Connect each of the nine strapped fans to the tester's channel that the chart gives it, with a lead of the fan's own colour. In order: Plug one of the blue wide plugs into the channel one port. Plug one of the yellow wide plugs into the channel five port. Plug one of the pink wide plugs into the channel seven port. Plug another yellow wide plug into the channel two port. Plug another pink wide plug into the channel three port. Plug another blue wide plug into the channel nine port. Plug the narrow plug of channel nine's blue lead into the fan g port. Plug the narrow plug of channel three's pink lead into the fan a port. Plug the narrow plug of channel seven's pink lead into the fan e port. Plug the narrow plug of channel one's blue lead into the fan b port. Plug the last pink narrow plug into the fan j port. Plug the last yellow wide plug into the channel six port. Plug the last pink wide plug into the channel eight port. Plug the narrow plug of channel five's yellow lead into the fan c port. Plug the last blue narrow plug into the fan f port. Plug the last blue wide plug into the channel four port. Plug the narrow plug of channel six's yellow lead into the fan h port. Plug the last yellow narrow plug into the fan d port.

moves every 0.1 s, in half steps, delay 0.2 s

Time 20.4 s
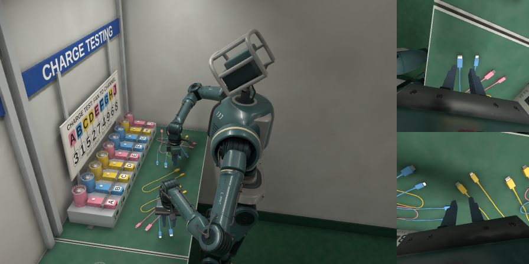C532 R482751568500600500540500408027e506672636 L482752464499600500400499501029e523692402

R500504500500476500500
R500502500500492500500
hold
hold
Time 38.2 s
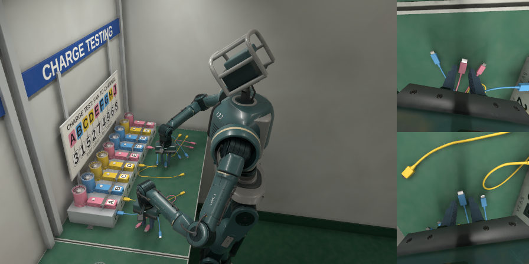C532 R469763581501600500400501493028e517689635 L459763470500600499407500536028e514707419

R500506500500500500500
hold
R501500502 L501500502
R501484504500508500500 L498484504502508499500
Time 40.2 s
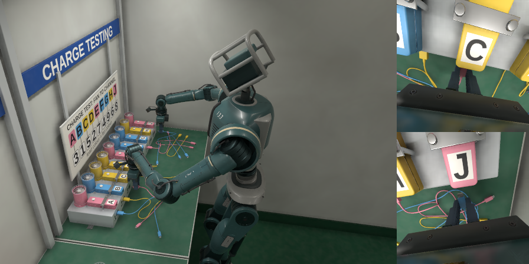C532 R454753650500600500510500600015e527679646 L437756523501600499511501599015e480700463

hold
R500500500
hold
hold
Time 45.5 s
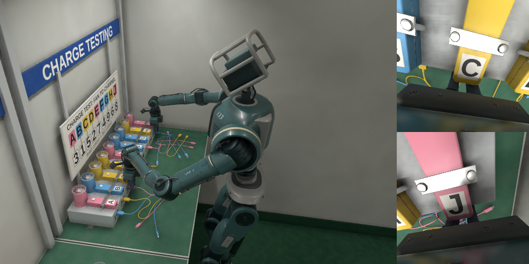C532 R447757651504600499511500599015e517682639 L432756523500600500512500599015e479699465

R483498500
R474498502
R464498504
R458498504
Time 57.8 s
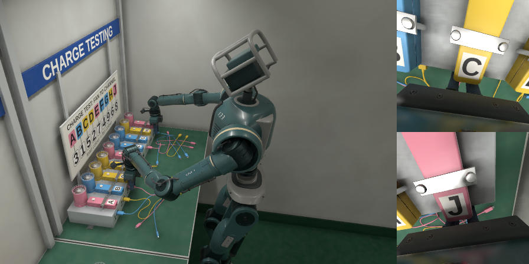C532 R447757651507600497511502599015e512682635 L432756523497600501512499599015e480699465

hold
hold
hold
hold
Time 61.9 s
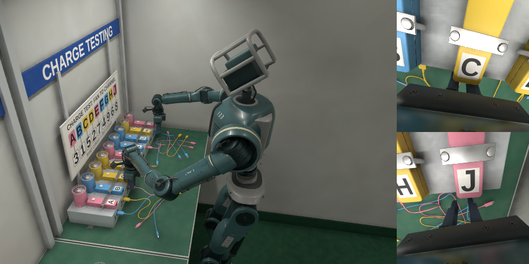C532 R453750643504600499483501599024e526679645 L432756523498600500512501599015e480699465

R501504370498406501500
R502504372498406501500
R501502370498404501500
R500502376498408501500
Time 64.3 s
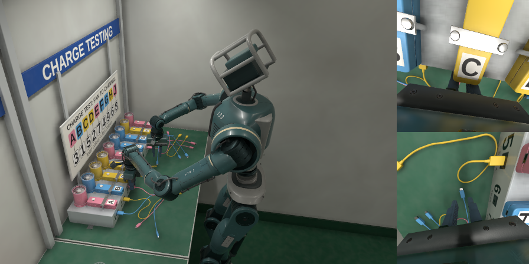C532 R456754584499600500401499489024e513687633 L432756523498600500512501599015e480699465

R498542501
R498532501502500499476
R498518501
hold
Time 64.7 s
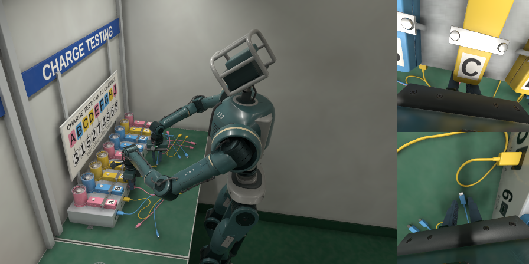C532 R456762584500600500401500489024e513690630 L432756523498600500512501599015e480699465

hold
R498500501
R498484501500506500500
R497464502500510500500
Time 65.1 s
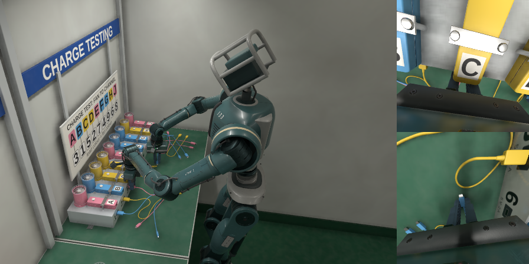C532 R456764584500600500401500489011e513690630 L432756523498600500512501599015e480699465

R496440508500516500500
R494420512499524498500
R491414519497540500500
R490424527497556500500
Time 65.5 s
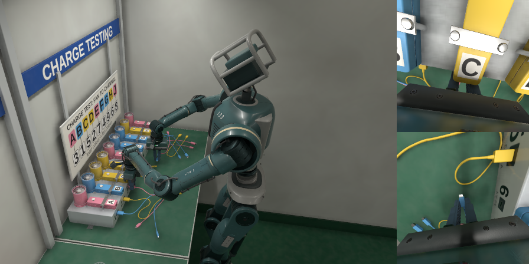C532 R456754585500600500400500499011e513686633 L432756523498600500512501599015e480699465

R489454536500574500500
R488484541500588500500e511492512
R485500543498594501500e514496512
R484502546498596501500
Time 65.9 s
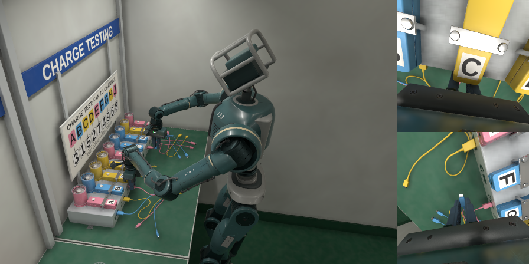C532 R454741591500600499409500542011e515683637 L432756523498600500512501599015e480699465

R486502545498596501500
R485502543500596503500
R485504541500592503500
R484508539501582502500
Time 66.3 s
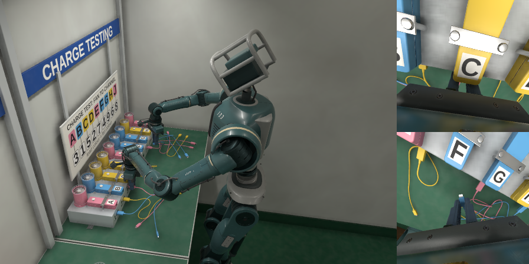C532 R451741601498600499459501591011e518683639 L432756523498600500512501599015e480699465

R479514528501556502500
R475522516501528502500
R482518506500510500500
hold
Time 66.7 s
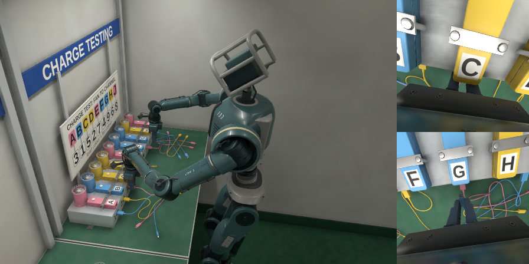C532 R448742608497600500508500600011e518685637 L432756523498600500512501599015e480699465

R497502500500500500500
hold
hold
R496498501499502498500
R491496502499502496500
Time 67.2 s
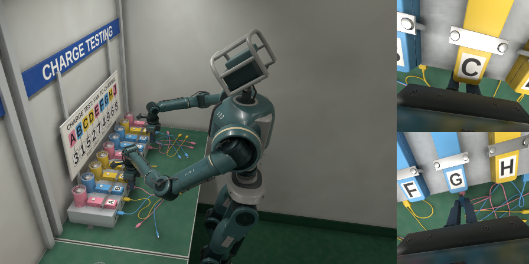C532 R446744608496600500510500599011e517686637 L432756523498600500512501599015e480699465

R490496503
R490500500499500498500
R490502503
R487502502
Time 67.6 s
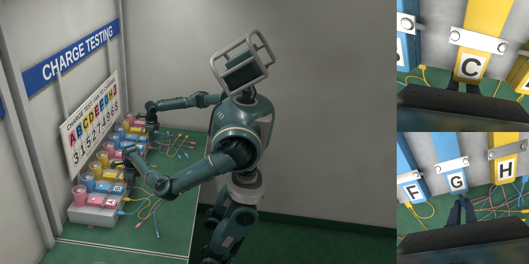C532 R445743608498600500511500599011e515685636 L432756523498600500512501599015e480699465

R482502503
R477500502
R472500503
R468502504
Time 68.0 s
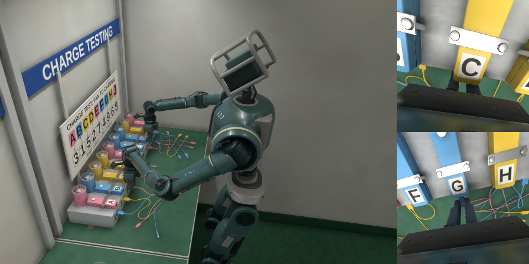C532 R443743608500600500511500599011e513685634 L432756523498600500512501599015e480699465

hold
R475502503
R487502502
R496502501
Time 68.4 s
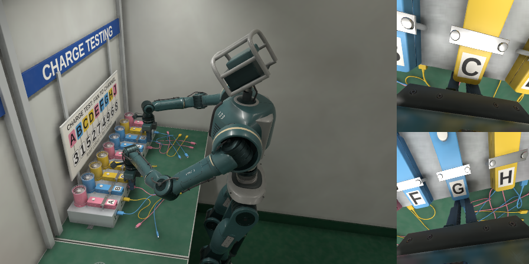C532 R442743608502600500511500599011e512685633 L432756523497600500512501599015e480699465

R497502500
hold
hold
R496500501498500501510 L494506505503500500510
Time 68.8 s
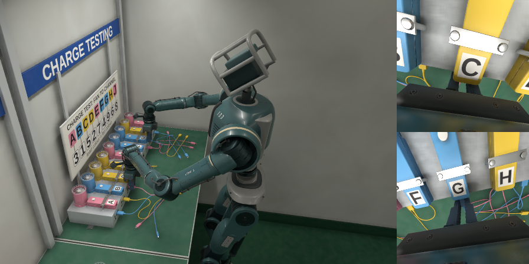C532 R442743608499600500511500599011e513685634 L432756523498600500512501599015e480699465

R497500500498500501509 L494506505503500500509
hold
hold
R503500500500502500505 L503498498
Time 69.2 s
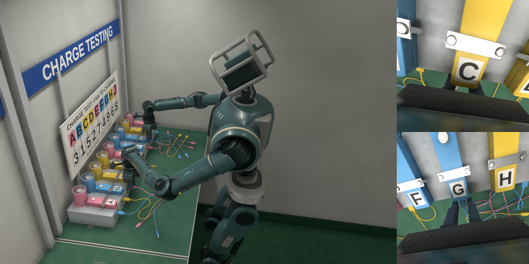C532 R442743608499600499511501599020e513685634 L431757524498600501512499599024e480699465

R513492501500506500500 L512488496500494500500
R526482505500514500500 L525476487500486500500
R543476531500532500500 L538468460499468498500
R553476562500550500500e556478546 L545468430499448498500
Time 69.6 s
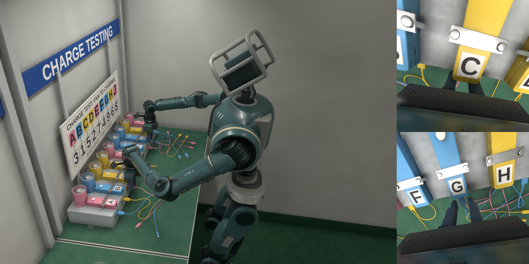C532 R445741609498600499516501599025e516685636 L434754523497600501507499600024e480700463

R549484593500560500500e563472548 L538480400500436497500
R536494610499562498500 L528496383500432497500
R531500619499564498500 L522504372500428497500
R531500619499566498500 L522502375500428497500
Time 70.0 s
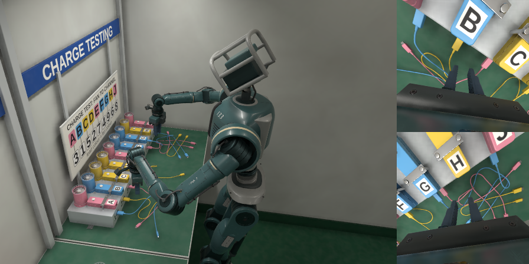C532 R454738626499600500554501584025e528680645 L442750504498600500465499594024e488704445

R532500618500564500500 L521500380500432497500
R531502619500564500500 L520504389500438497500
R526514610500558500500 L515510419500454497500e540492446
R523528592500550500500 L508516454499474498500
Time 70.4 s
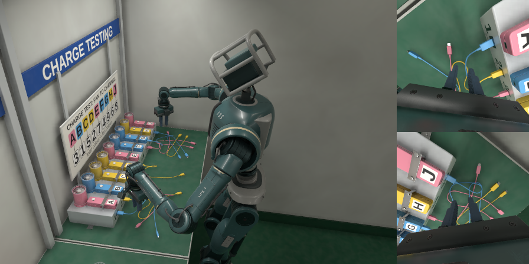C532 R460738652499600499587501550025e536676649 L446750479499600501425499566024e501705427

R514538557500530500500 L503512483500490500500
R506538525502512499500
R500524503502502499500 L500500500500500500500
hold
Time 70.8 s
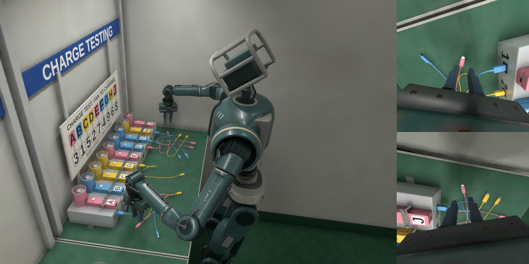C532 R464745665499600499596501527025e537678649 L448752473500600501417499556024e504704423

hold
hold
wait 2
R502498499
hold
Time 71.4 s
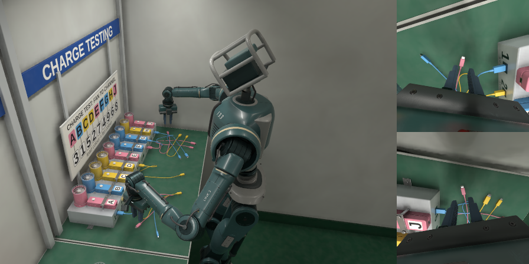C532 R464746665500600500596500527025e536678649 L448752473500600501417499556024e504704423

hold
hold
R500516500
R501534502 L500504500
R501552502 L500516500
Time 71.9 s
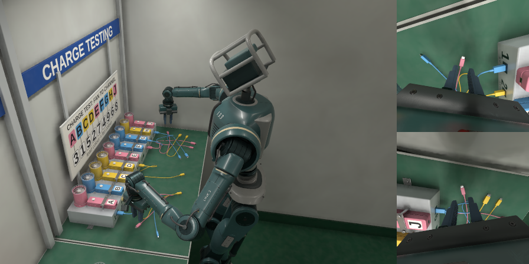C532 R464746665500600500596500527025e536678649 L448752473500600501417499556024e504704423

R501562502 L503532500499500498500
R502560499 L504544499
R502552499 L504548499
R500538500 L502540499
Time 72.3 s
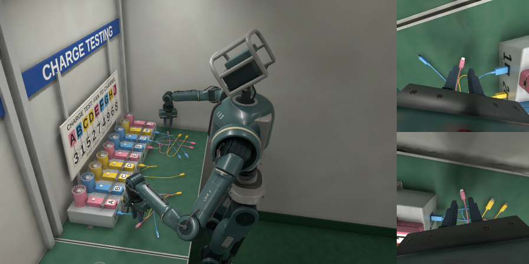C532 R464757665500600500596500527025e534683646 L448757473500600500417500556024e505706424

R500530500 L500530500
R498516501 L500516500
hold
hold
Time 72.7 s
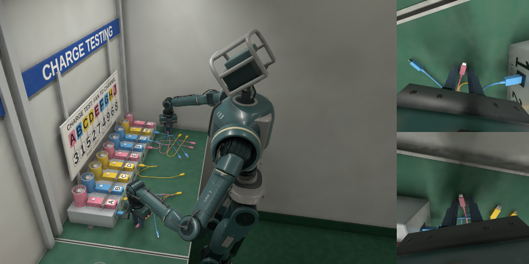C532 R464765665500600500596500527025e532686644 L448764472500600500417500556024e506707425

R500502500500500500475 L501502502500500500476
hold
hold
hold
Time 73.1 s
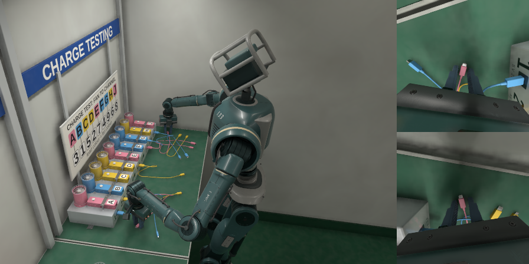C532 R464765665500600500596500527016e532686644 L448764472500600500417500556014e506707425

L500502500
hold
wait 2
R499484498 L497482502500506500500
R499462498e509478516 L495460504500512500500
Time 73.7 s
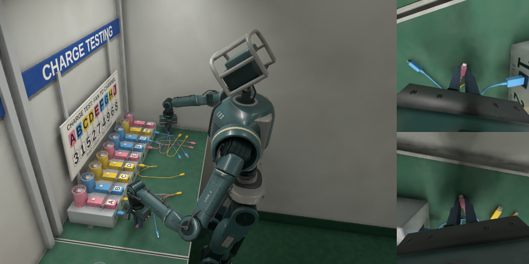C532 R464765665500600500596500527011e533686644 L448764472500600500417500556011e506707425

R500436500e515466521 L491428504500520500500
R504422495500498500500 L489410508500528500500
R513428471500484500500 L484414512500550500500
R529448444499470498500 L479432515500572500500
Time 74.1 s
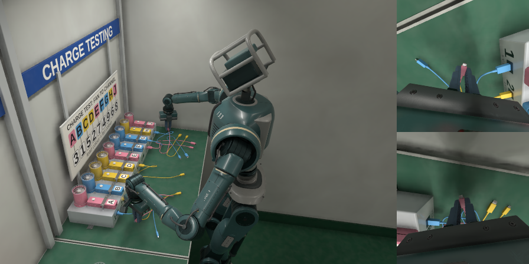C532 R464753665499600500596501528011e536680648 L447751474500600500426500567011e502704424

R541472420499458498500 L476462518500590497500
R547492406499450498500 L473488520502596499500
R551502400499444498500 L463502520500588500500
R546496401499444498500 L451506518501570502500
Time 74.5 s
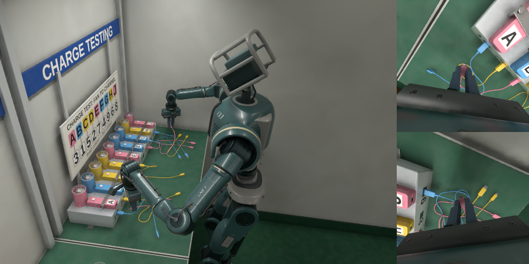C532 R472746649500600500584500554011e546674652 L442742477501600500477500597011e494698425

R527472415499450498500 L449508512500542500500
R503450426499454498500 L456510508500518500500
R474458420500462500500 L472508503
R453482403500470500500
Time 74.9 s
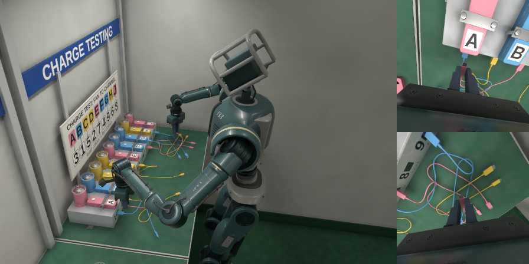C532 R478740631500600500559500581011e549671653 L432743480502600500512500599011e487695431

R443498393500476500500e420554465
R442500394500478500500
R443500395500478503500
R443500393500478503500
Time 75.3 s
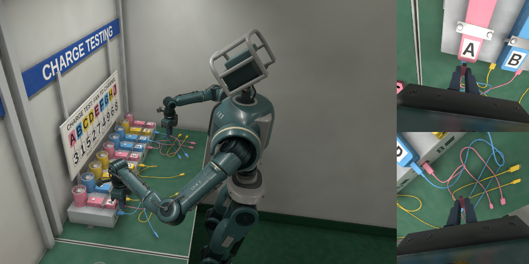C532 R468738610500600500542500591011e533682647 L431744480501600500512500599011e487695432

R443500393501478502500
R443500393500478500500
R443500393498478501500
R446502396500480503500
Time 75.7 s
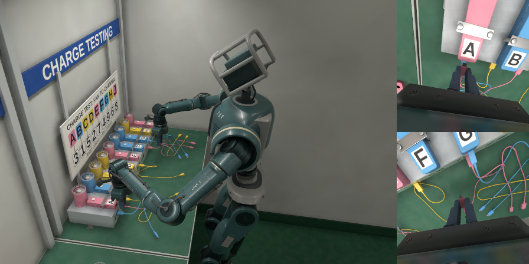C532 R456738587499600500526500596011e515689633 L431744480501600500512500599011e487695432

R448510409501482502500
R451518427501484502500
R461526457498490501500
R473528483
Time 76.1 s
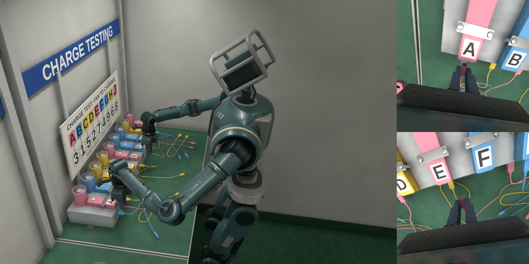C532 R445740567499600501513499599011e501691617 L431744480501600500512500599011e487695432

R486520498
hold
hold
hold
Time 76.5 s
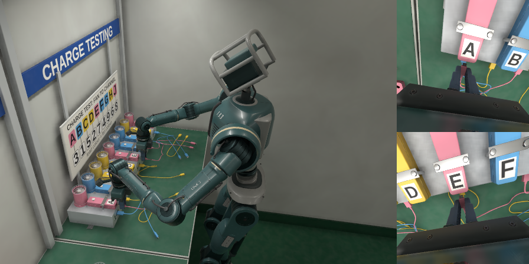C532 R441744565498600500511500599011e500692613 L431744480501600500512500599011e487695432

R501498502501500502500 L496498501
R500498500501498504500e500494507 L491496502
R496498501 L487496502
R494500502 L487498502
R491500502 L484500502
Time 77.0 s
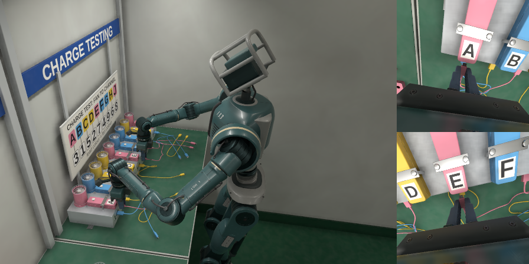C532 R441744565496600500510500599011e500691614 L430743480501600500512500599011e486695433

R488500501 L480500503
R481500501 L472500503500500503500
R477502502 L468500504
R474500502
